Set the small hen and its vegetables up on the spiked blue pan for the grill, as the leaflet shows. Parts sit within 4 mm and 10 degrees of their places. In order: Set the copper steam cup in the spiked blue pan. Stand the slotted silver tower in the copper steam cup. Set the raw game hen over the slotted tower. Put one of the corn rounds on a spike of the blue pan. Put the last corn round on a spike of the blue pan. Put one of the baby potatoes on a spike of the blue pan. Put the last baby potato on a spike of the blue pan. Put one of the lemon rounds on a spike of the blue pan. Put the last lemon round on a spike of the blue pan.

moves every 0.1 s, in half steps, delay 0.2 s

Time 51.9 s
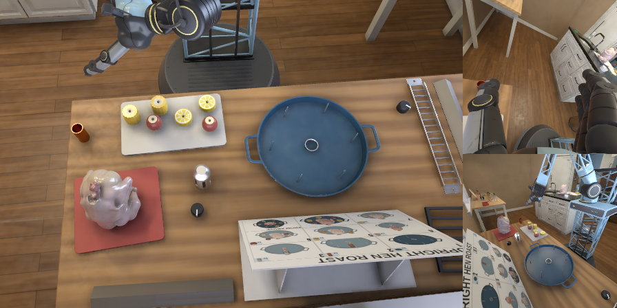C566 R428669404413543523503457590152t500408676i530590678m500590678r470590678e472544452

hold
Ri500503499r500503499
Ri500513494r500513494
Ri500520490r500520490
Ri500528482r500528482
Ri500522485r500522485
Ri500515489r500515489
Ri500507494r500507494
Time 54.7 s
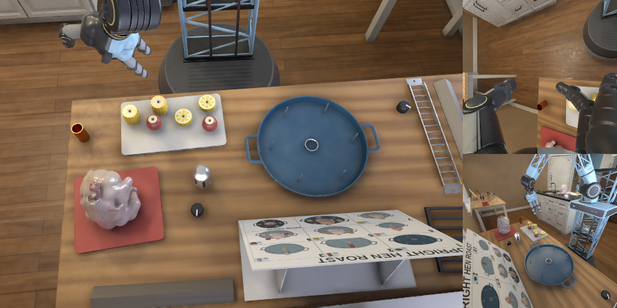C566 R426682400450581531585552501075t500443676i530621661m500541678r470621661e467543457

R490510492457556497500t500510500m500497500e490490524
R492512489457556495500t500511500e488490524
R490512490459558495500t500512500
R490510490461558495500t500502499m500495499
R490510490461558495500t500510498i500501499m500482496r500501499
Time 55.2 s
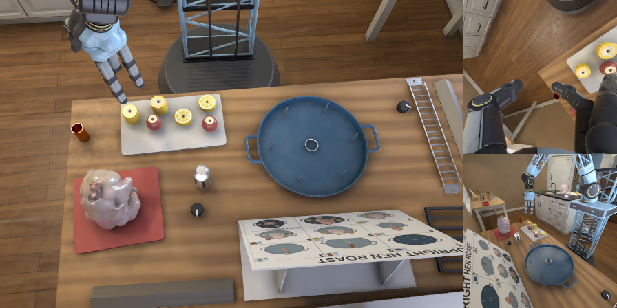C566 R424686397465592518569539438054t500456676i530621661m500534678r470621661e466540463

R490512490460558493500t500502500i500504496m500500501r500504496
R490512490462560492500t500504500m500505501
R490512490464560490500t500502501
R492512487464560490500
R490514488464560490500
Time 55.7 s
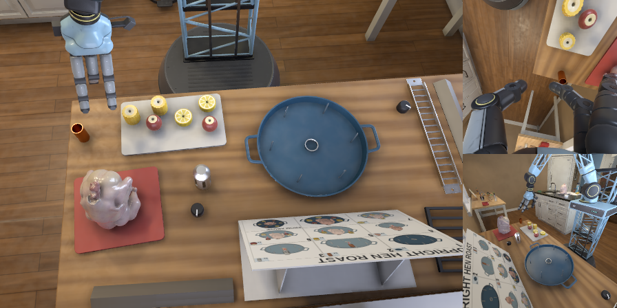C566 R421689394475597500523506403044t500463675i530620661m500530678r470620661e466538467

R490514490463560488500
R490514488463560486500
R490514488465560486500
R489516486467560485500
R489516486465560484500
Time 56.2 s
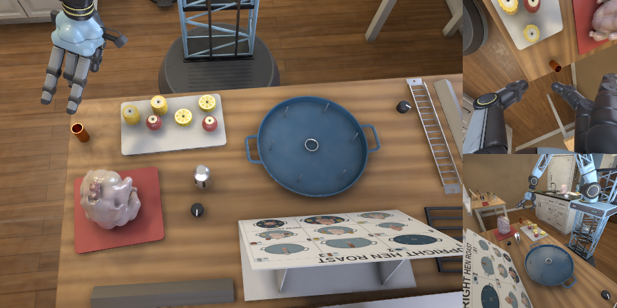C566 R419693390481596480466474410045t500465676i530620661m500533678r470620661e466537469

R489516486464558482500
R487516486464558482500
R489518484464558482500
R489520482464558482500
R487522482462558480500
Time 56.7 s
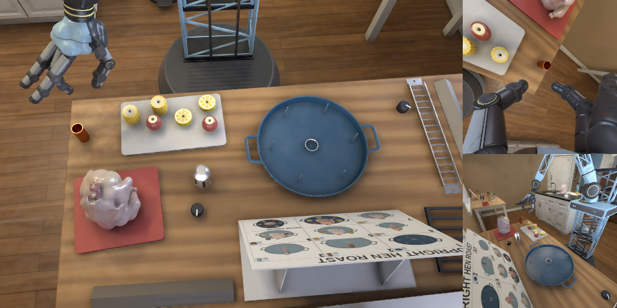C566 R415697385479590461420461454045t500465676i530620661m500533678r470620661e462539468

R486522478462556478500e445526497
R486524478462556478500e440530494
R487526474460554479500e432540492
R485530472458554479500
R480536469458550479500
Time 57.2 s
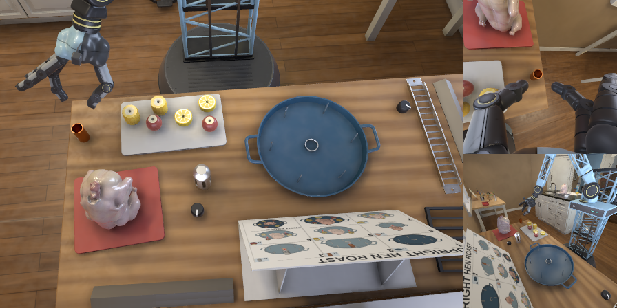C566 R412703379470578446405474515045t500465676i530620661m500533678r470620661e450545466

R477542463460544482500
R477542461470530489500
R482536465485512494500
R488524478
hold
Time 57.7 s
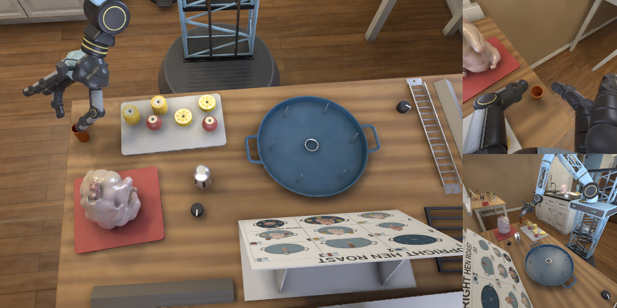C566 R406713369458565436416500555045t500465676i530620661m500533678r470620661e431561460

hold
hold
hold
hold
R502500502
R505502505
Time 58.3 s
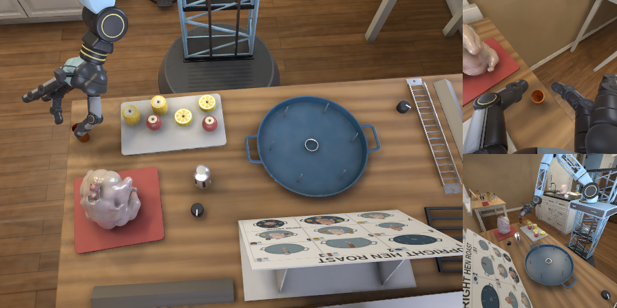C566 R405715367458564436416500554045t500465676i530620661m500533678r470620661e428564458

R508502509
R510502508
R508502509
R507502507
R505504507
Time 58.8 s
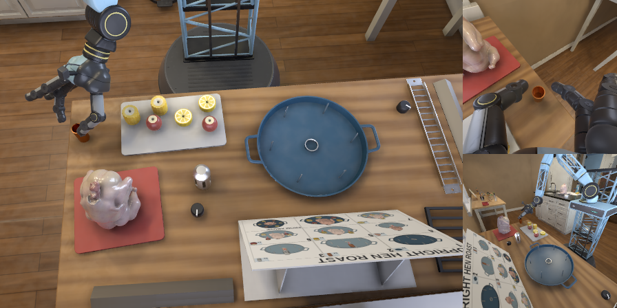C566 R406715369458564436416500554045t500465676i530620661m500533678r470620661e428564458

R505508503
R502512502
R500512500
R500510500
R500510500
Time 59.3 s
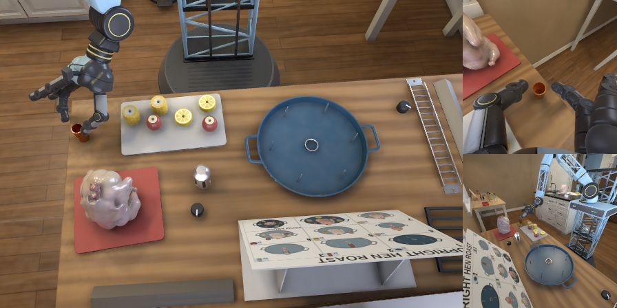C566 R407717370458564436416500554045t500465676i530620661m500533678r470620661e427566457

R500512500
R500512500
R500512500
R500510500
R500510500
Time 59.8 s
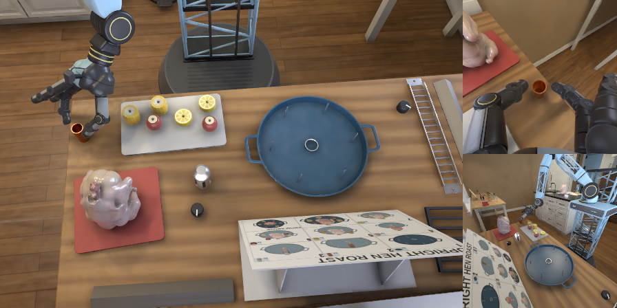C566 R407720370458564436416500554045t500465676i530620661m500533678r470620661e425568456

R500510500
R500510500
R500506500
hold
hold
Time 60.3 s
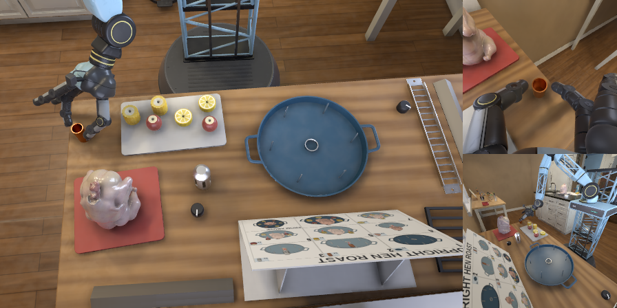C566 R407723370458564436416500554045t500465676i530620661m500533678r470620661e424571455

Rt500502500m500498500
Rt500505500m500496500
Rt500505500m500496500
Rt500505500m500496500
Rt500505500m500496500
Rt500505500m500496500
Rt500505500m500496500
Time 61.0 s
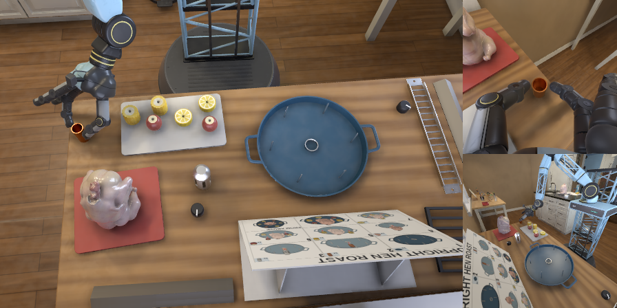C566 R407723370458564436416500554036t500470676i530620661m500529678r470620661e424571455

Rt500505500m500496500
Rt500501500m500500501
Rt500503499i500504497m500494499r500504497
Rt500507497i500499500m500488496r500499500
Rt500509496i500495504m500485494r500495504
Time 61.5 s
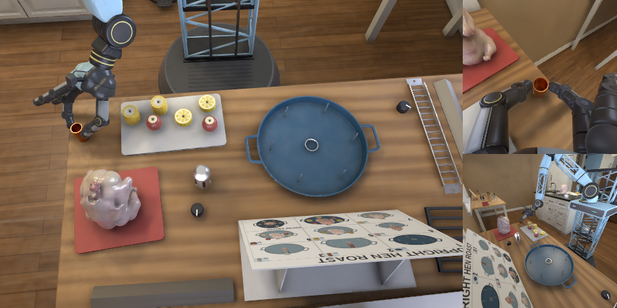C566 R407723370458564436416500554028t500475676i530620661m500526678r470620661e424571455

Rt500509497i500492506m500486495r500492506
R500500500t500510497i500492506m500485495r500492506
Ri500492506r500492506
Ri500492505r500492505
Ri500492505r500492505
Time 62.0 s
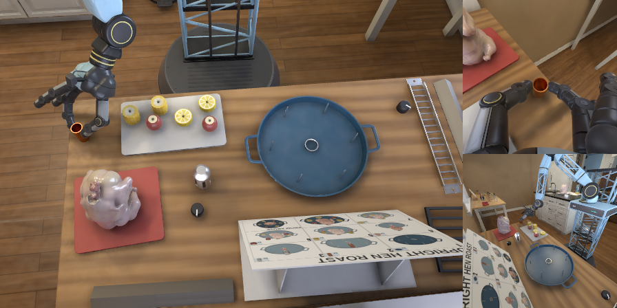C566 R407723370458564436416500554025t500475675i530614666m500524678r470614665e424571454

R500494500i500493504r500493504
R502472500i500493504r500493504
R512452500
R550450495500496500500i500495503r500495503
R587460489500492500500
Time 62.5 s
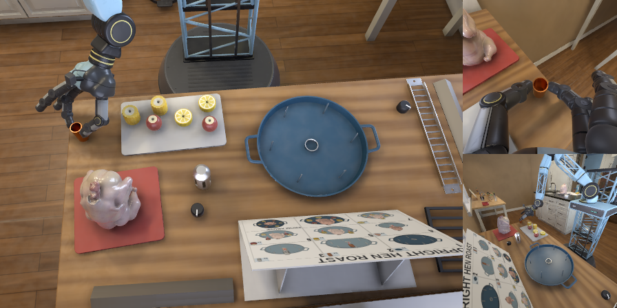C566 R407721370458564436416500554025t500475675i530603672m500524678r470603672e425569455

R609472485500490502500
R615478486500490502500
R617482486500488500500
R617482484500488500500
R617482486500490500500
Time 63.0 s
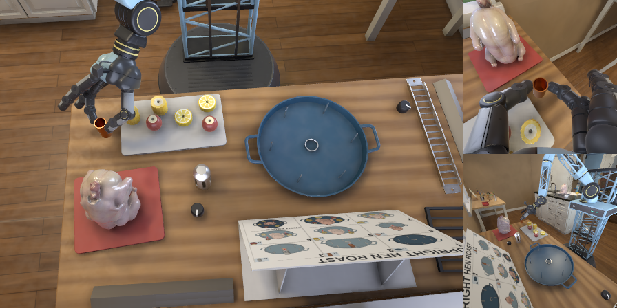C566 R430711368462564433413500549025t500475675i530598675m500524678r470598675e439560453

R617478486500488500500
R615476486502486498500
R614472488502484498500
R614470488500480500500e544480498
R614468488500478500500
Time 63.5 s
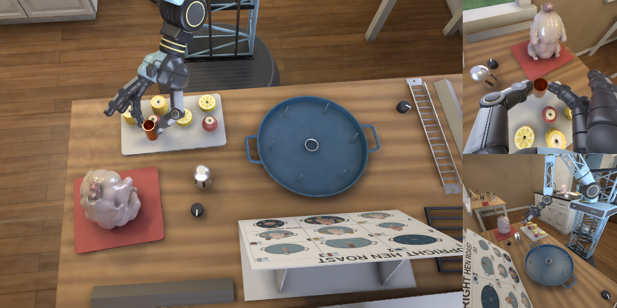C566 R461706364470564429408500539025t500475675i530598675m500524678r470598675e454555448

R612466489500476500500
R612464489500474500500
R612470491500474498500
R612476493500474498500
R615488496500476500500
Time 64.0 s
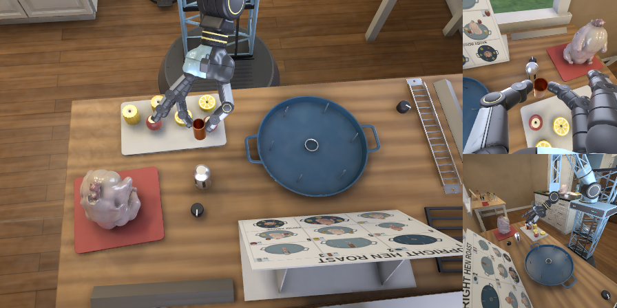C566 R492697361485564425402499519025t500475675i530598675m500524678r470598675e467548449

R618498502500478500500
R616512504500482498500
R613522507500486498500
R614532511500488500500e539538445
R612538515500488500500e542546440
